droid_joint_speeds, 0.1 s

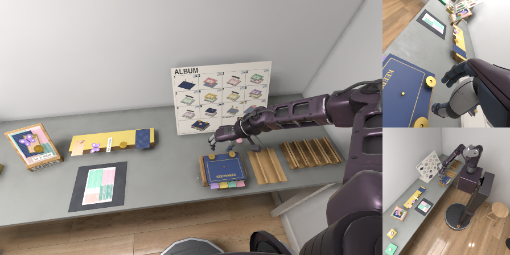R joints 81 56 -129 92 -36 18 99, 436 -212 963, -1 4 -100, 42 91 3, 39, tips 13 14 104, 20 65 105, 6 65 105, -8 34 56, -18 33 50. Torso joints 864. Base. Camera 122 -20 1576, 57 -14 -81, -24 -97 0

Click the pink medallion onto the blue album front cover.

[-0.48, -0.03, 0.42, -0.78, 0.49, 0.00, 0.01, 0.51, 0.000, 0.000, 0.000, 0.000, 0.000, 0.000, 0.000, 0.000, 0.000, 0.000, 0.000, 0.000, 0.000, 0.000, 0.000, 0.000, 0.000, 0.000, 0.00]
